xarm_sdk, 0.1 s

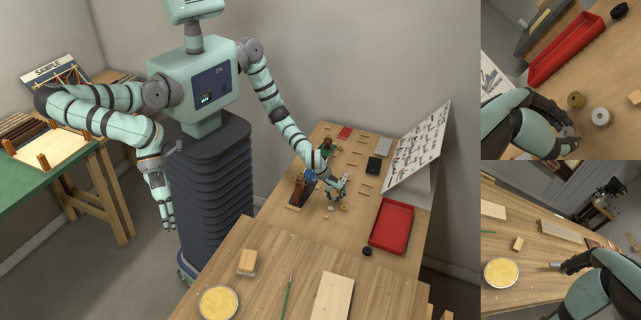R 398 -467 420, 0 0 -100, 87 -50 0, 81, tips 13 -10 103, 18 89 104, 3 90 105. L 502 200 27, 0 0 -100, -87 -50 0, 13, tips 13 -26 104, 20 -50 106, 5 -53 105. Base. Camera 972 -768 1081, -55 54 -63, 72 69 -5
right.set_servo_cartesian([397.6, -466.7, 419.6, -180.0, -0.3, 60.2])
right.set_gripper_position(850)
right.move_thumb(12.6, -10.4, 103.3)
right.move_index(17.8, 89.0, 104.3)
right.move_middle(3.4, 89.6, 105.3)
left.set_servo_cartesian([501.9, 200.4, 26.9, 179.9, -0.1, -60.3])
left.set_gripper_position(142)
left.move_thumb(13.2, -25.8, 104.0)
left.move_index(19.7, -50.4, 105.5)
left.move_middle(5.2, -53.2, 105.0)
base.move(0.0, 0.0, 0.0)

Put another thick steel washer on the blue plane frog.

right.set_servo_cartesian([397.4, -466.6, 419.8, -180.0, -0.4, 60.2])
left.set_servo_cartesian([490.4, 207.8, 41.6, 179.9, 0.0, -61.3])
left.set_gripper_position(0)
left.move_thumb(13.8, -34.8, 101.7)
left.move_index(18.8, -45.0, 103.9)
left.move_middle(5.1, -47.6, 103.0)
base.move(0.0, -0.1, 0.0)
